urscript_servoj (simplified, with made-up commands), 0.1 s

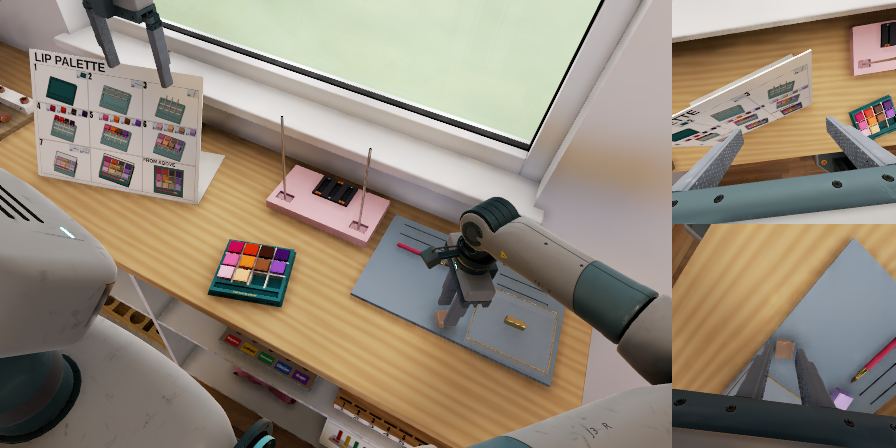R joints 95 51 -105 112 -91 79 -61, 558 -280 54, 0 0 -100, 85 52 -1, 35. L joints 117 57 -97 85 -77 106 -151, 605 457 318, 0 0 -100, 0 -100 0, 128. Torso joints 650. Base. Camera 42 -243 813, 60 26 -76, 45 -89 6
right: servoj([1.6614, 0.8847, -1.8364, 1.9508, -1.5912, 1.3720, -1.0600])
right: rq_move(184)
left: servoj([2.0357, 1.0009, -1.6978, 1.4843, -1.3429, 1.8542, -2.6402])
left: rq_move(0)
set_torso([0.650])
set_base([0.000, 0.000, 0.0000])

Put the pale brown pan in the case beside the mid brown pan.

right: servoj([1.6334, 0.8815, -1.8444, 1.9424, -1.6178, 1.3500, -1.0714])
set_base([0.000, 0.000, 0.0003])
